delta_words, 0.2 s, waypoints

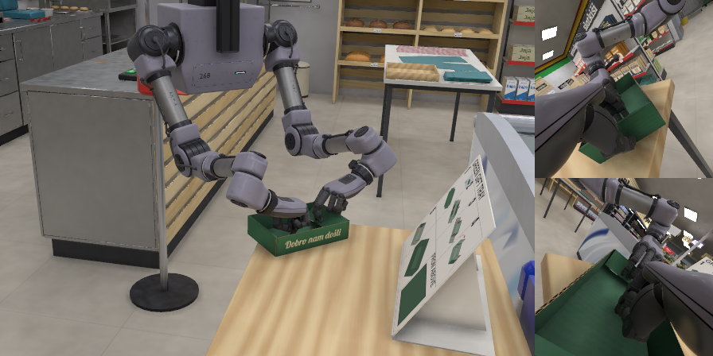R 97 680 1395, 31 94 12, 81 -33 48, 0, tips 21 44 80, 20 36 119, 5 44 75, -11 40 67, -27 37 59. L 180 664 1461, -26 95 -16, 81 31 50, 33, tips 15 -25 124, 23 -74 125, 5 -73 125, -11 -40 65, -27 -38 58. Base. Camera 693, 1 35 94, 100 -3 0

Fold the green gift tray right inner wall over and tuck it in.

R left 2 down 6 away 2 tipaway 0t500499500i500506504m500500500r500500500l500500500 L right 2 down 5 away 3 tipaway 2 tipright 3 close 21t501492499i500504499m500504499r500500498l500500499 B500500500
